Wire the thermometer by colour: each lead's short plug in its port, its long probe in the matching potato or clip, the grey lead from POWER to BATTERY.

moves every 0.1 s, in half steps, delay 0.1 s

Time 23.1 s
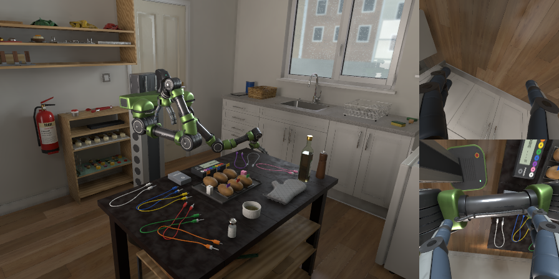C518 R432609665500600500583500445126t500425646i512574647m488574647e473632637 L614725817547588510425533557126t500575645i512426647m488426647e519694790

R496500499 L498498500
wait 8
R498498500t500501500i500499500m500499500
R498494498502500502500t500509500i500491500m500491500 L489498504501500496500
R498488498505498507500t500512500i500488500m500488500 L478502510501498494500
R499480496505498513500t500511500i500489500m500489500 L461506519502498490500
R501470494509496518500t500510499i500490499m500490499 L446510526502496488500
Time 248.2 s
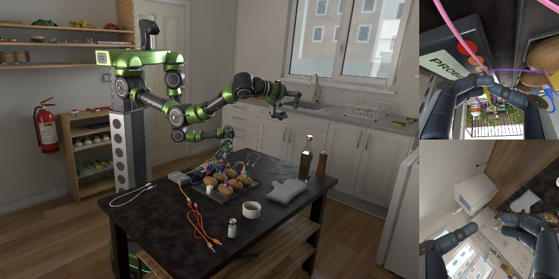C518 R579560521568569525427567515033t500474629i512524631m488525631e468574557 L514680668449578464541486410000t500506629i512499628m488486632e449646713

L498504502
L501506504
L504508509
L507508514
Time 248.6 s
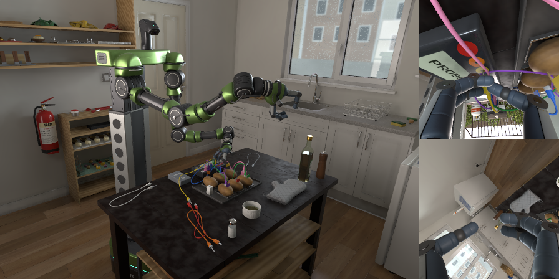C518 R579560521568569525427567515033t500474629i512524631m488525631e468574557 L514681669449578464541485410000t500506628i512499628m488486632e449646713

L505508513t500490493i500503498m500514493
Lt500488491i500505497m500516492
Lt500486490i500506496m500517491
Lt500484488i500507495m500519489
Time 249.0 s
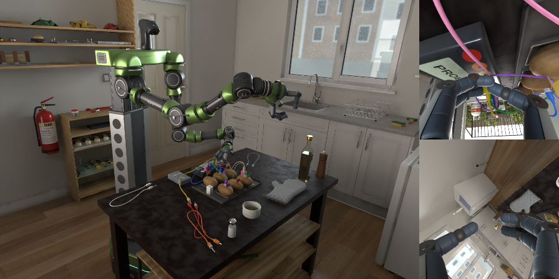C518 R579560521568569525427567515033t500474629i512524631m488525631e468574557 L515682670449578464542485410000t500506628i512500628m488486632e450646713

Lt500483486i500508494m500521488
R497498504 Lt500482485i500509494m500521487
hold
hold
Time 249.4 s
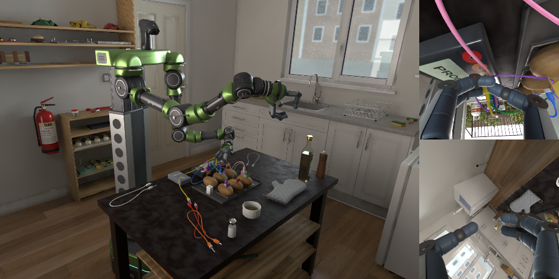C518 R579560521568569525427567515033t500474629i512524631m488525631e468574557 L515682670449578464542485410000t500506628i512501627m488486632e450646713

hold
hold
L498506502
L498512502t500481484i500508493m500523486
L498520502i500509493
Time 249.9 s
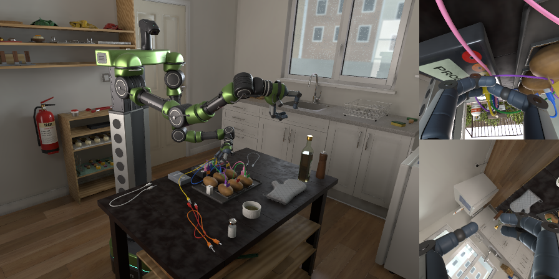C518 R579560521568569525427567515033t500474629i512524631m488525631e468574557 L515683670449578464542485410000t500506628i512502627m488486632e450646713

L499526504t500481484
L499528504
L500526502
L500526502
